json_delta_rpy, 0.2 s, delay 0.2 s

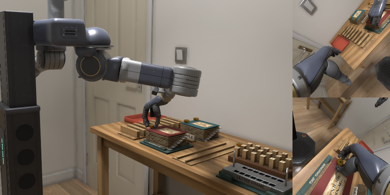R 423 -74 77, 0 0 -100, -23 97 0, 28, tips 15 25 124, 24 68 126, 6 68 125, -10 40 66, -22 39 59. L 307 276 259, -12 0 -99, -96 24 12, 96, tips 15 12 123, 21 -106 124, 4 -106 125, -13 -107 122, -28 -104 102. Base. Camera -396 -1170 443, 57 80 -18, 81 -58 2

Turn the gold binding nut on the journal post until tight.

{"right": {"rotation": {"roll": 0.2, "pitch": 0.1, "yaw": 23.6}}, "left": {"position": {"x": 0.2, "y": 0.4, "z": -0.2}}}
